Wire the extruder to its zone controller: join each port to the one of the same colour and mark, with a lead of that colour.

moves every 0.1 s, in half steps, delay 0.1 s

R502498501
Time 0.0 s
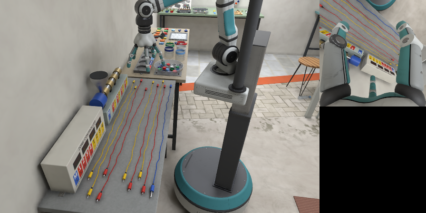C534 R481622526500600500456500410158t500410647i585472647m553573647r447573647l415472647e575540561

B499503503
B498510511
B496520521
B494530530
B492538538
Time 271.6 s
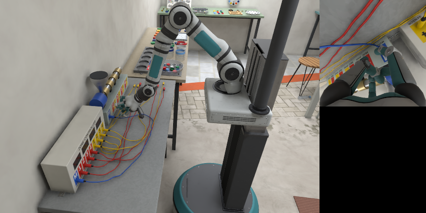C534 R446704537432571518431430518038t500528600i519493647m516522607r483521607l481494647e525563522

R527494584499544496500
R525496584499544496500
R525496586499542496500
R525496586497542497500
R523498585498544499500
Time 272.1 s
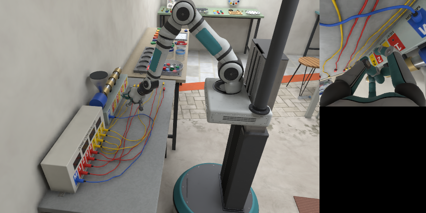C534 R453702558445574539440433543038t500528600i519493647m516522607r483521607l481494647e527562526

R523500585500544498500
R523498585499544496500
R523498585497544497500
R525500584498542499500
R525500584498542499500
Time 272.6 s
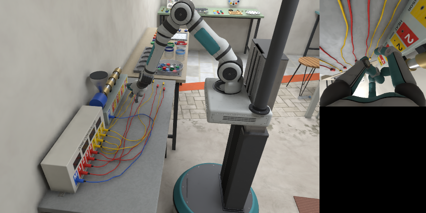C534 R460702584470577557464436567038t500528600i519493647m516522607r483521607l481494647e526565535

R523498585498544499500
R523498585496542499500
R523498583496540499500
R523500577498538499500
R521500567498534500500
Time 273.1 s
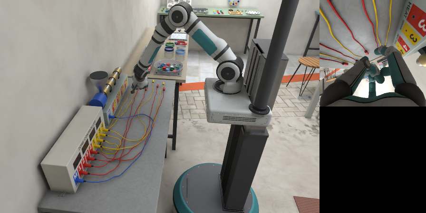C534 R466702608494579561492439578038t500528600i519493647m516522607r483521607l481494647e524571545

R516498556498530500500
R513498544500524500500
R511498534500516500500
R507498521500510500500
R505498511500506500500
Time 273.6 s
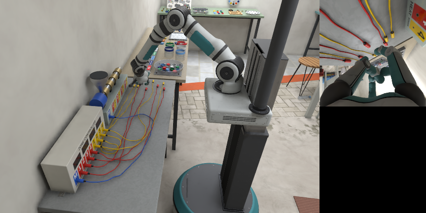C534 R470703621508580560510440579038t500528600i519493647m516522607r483521607l481494647e523576551

R503498505
hold
hold
hold
hold
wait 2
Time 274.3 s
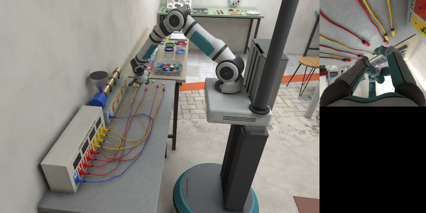C534 R470703622509580560511440579038t500528600i519493647m516522607r483521607l481494647e523576551

R501498498
hold
R501498498
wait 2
R505506503502502501500
R507516504506502501500
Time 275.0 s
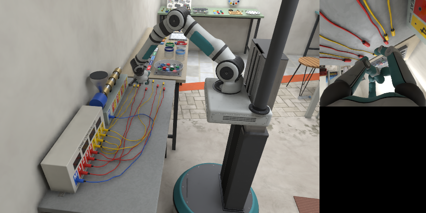C534 R470703622509580560512440579038t500528600i519493647m516522607r483521607l481494647e523576551

R511530510512502497500
R514542513516502498500
R514550513516500498500
R513548511514500499500
R510538508510502500500
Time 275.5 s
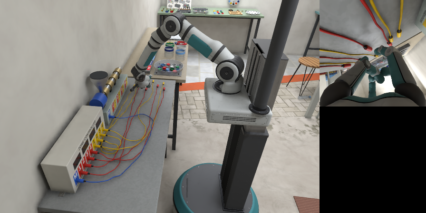C534 R473713625511572569512431571038t500528600i519493647m516522607r483521607l481494647e517587554

R507528504506502499500
R505516503504500499500
R504508501
Rl499497500
Ri502495501l498495500
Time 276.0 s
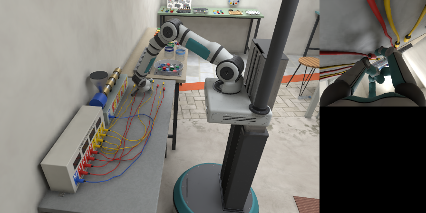C534 R474719626512568572512427567038t500528600i519496646m516522607r483521607l482496646e515591554

Ri503493501l498492501
Ri504490501l497491502
Ri491497500l511498500
Ri484502494l515502495
hold
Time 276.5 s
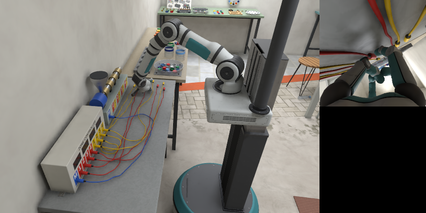C534 R474718626512568572512427567038t500528600i516495646m516522607r483521607l485495646e515591554

Ri492500497l506499498
Ri493498497l506496498
hold
Ri493497497
hold
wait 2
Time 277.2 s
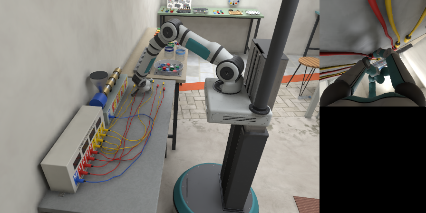C534 R474719626512568572512427567038t500528600i513496645m516522607r483521607l487496646e515591554

Ri482505489l518505488
Ri481506487l519506487
hold
R502498500i482502488l519502488
hold
Rl519500489
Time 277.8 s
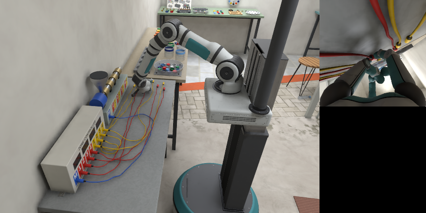C534 R474719626512569572512427568038t500528600i512500644m516522607r483521607l488500645e515591554

hold
hold
hold
R501484498
R500468492500496500500
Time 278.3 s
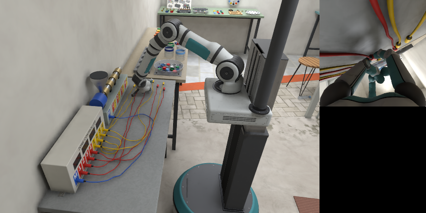C534 R474719626512569572512427568038t500528600i512499644m516522607r483521607l487499645e516590554

R494450475500486500500
R489440455498474500500
R483446440498464500500
R481462433500460500500
R480476429500458500500
